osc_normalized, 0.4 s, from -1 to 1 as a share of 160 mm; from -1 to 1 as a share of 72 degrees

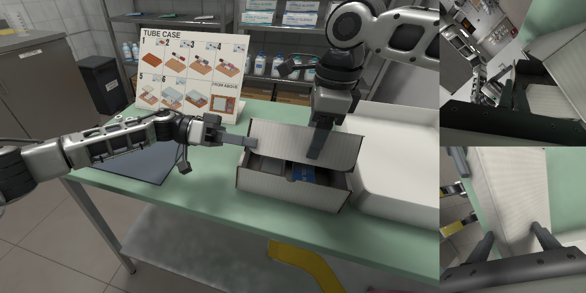R 495 -90 153, 0 0 -100, 100 -9 0, 79. L 467 32 144, -8 -100 0, 80 -6 -60, 6. Base. Head 13 39. Camera 123 20 412, 75 18 -64, 23 -97 0

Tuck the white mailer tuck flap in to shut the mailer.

[0.000, 0.000, 0.000, 0.000, 0.000, 0.000, -0.41, 0.012, 0.105, -0.003, 0.001, -0.004, 0.001, 0.78, 0.000, 0.000, 0.000, 0.000, 0.000]
